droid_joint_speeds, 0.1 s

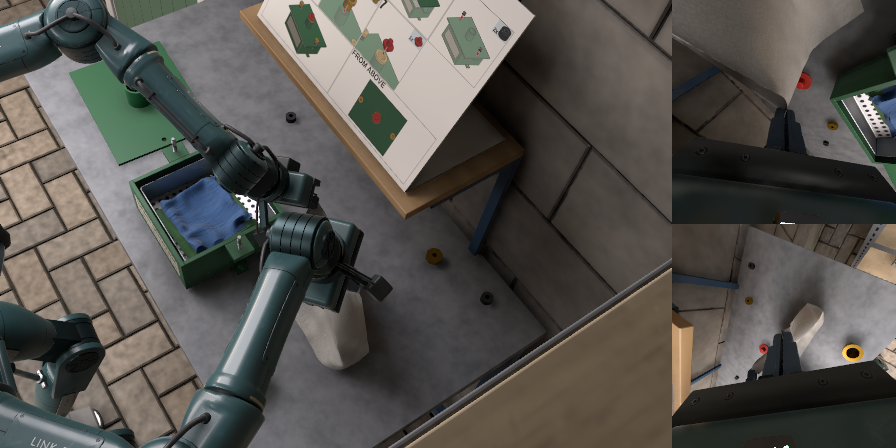R joints 109 48 -103 95 -93 71 94, 572 -238 264, 41 6 -91, -65 -68 -34, 2. L joints 101 0 -114 72 71 -65 125, 606 -33 169, 57 6 -82, -59 72 -36, 2. Torso joints 405. Base. Camera 293 -636 1173, 28 46 -84, 90 -44 6

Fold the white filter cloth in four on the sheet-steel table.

[0.05, 0.04, 0.01, 0.00, 0.07, 0.10, -0.17, 1.00, 0.18, -0.03, -0.06, -0.01, 0.35, 0.02, -0.11, 0.95, 0.001, 0.000, 0.000, 0.00]
